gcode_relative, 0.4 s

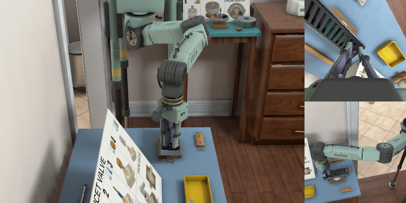R 838 148 911, 0 0 -100, 67 74 0, 16. Base. Camera 1890 156 1674, -86 -6 -51, -6 100 -1

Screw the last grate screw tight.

G91 G1 X-0.1 Y0.3 Z0.2 A0.1 B0.0 C-1.7 S0.0
